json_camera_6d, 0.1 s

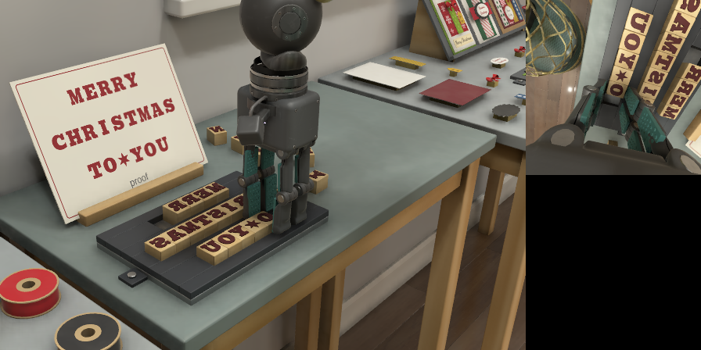R 14 37 808, -2 89 45, -75 -31 59, 34. Camera 1195, 2 -89 -45
{"arm": {"position": [0.014, 0.037, 0.808], "rotation": [-0.664, 0.321, -0.675, -0.747, -0.310, 0.587], "gripper": 0.034}}

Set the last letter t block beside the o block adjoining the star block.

{"arm": {"position": [0.014, 0.033, 0.806], "rotation": [-0.664, 0.322, -0.675, -0.748, -0.311, 0.587], "gripper": 0.034}}
